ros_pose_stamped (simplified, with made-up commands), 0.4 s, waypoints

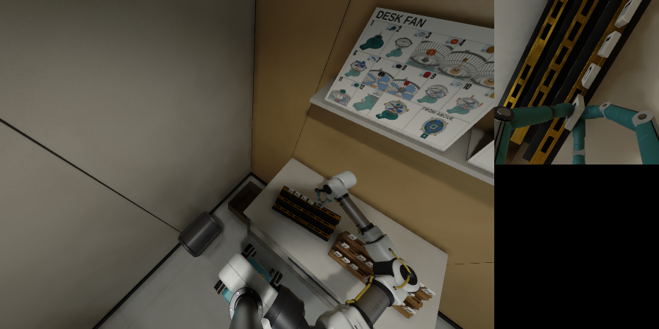R 600 -45 164, 0 1 -100, 99 14 0, 3, tips 0 -10 198, 4 6 197, -4 6 197. Base. Camera 36 42 1128, 41 37 -83, 67 -74 0
pose: {position: {x: 0.5997, y: -0.0446, z: 0.1638}, orientation: {x: -0.655, y: -0.756, z: -0.002, w: 0.003}}
gripper: {position: 0.0033}
thumb: {thumb_x: 0.0000, thumb_y: -0.0098, thumb_z: 0.1982}
index: {index_x: 0.0037, index_y: 0.0060, index_z: 0.1975}
middle: {middle_x: -0.0042, middle_y: 0.0060, middle_z: 0.1971}
base: {forward: 0.0000, left: 0.0000, turn_left: 0.000}

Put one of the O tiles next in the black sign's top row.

pose: {position: {x: 0.5977, y: -0.0436, z: 0.1585}, orientation: {x: -0.648, y: -0.761, z: 0.002, w: 0.004}}
gripper: {position: 0.0323}
thumb: {thumb_x: 0.0000, thumb_y: 0.0162, thumb_z: 0.1871}
index: {index_x: -0.0223, index_y: -0.0139, index_z: 0.1815}
middle: {middle_x: 0.0217, middle_y: -0.0130, middle_z: 0.1812}
